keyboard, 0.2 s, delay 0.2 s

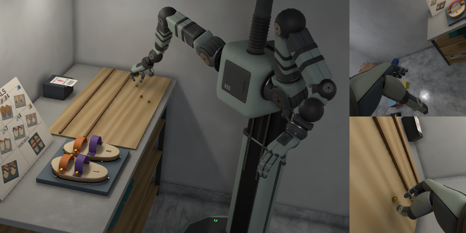R -106 1004 2211, 6 94 32, -98 0 19, 14, tips 13 21 104, 13 58 106, 5 37 62, -9 34 55. L 357 754 1121, 0 100 1, 83 -1 56, 81, tips 13 10 103, 18 -89 104, 3 -90 105, -11 -90 102. Base. Camera 1051, 4 48 88, 100 -9 0

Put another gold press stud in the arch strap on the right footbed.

R> a1 f13 s1 x1
